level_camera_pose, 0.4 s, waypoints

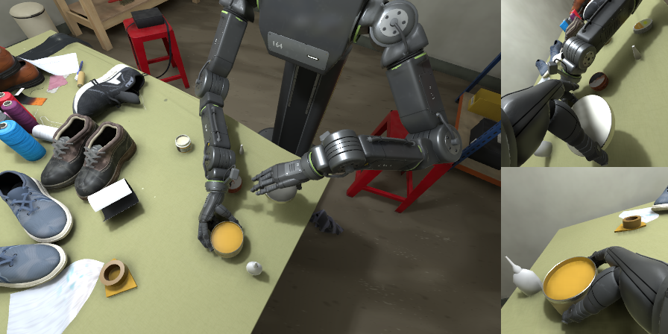R -44 604 191, 52 54 -66, -79 0 -62, 74, tips 12 -5 104, 20 82 105, 5 81 105, -8 35 47, -18 35 43. L 98 535 308, -4 100 1, 100 4 -4, 81, tips 10 13 102, 20 -108 94, 1 -85 106, -13 -110 92, -29 -99 78. Camera 624, 3 83 56, 100 -4 0
R489651298552554434421500438074t500500500i500500500m500500500r500500500l500500500 L525634327496600501600504496081t500500500i500500500m500500500r500500500l500500500

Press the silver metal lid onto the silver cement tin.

R482651297552554434421500439059t501518502i500489502m500494500r500499501 L508633306496600499595504530081t500497501i500497497m500503500l500500499
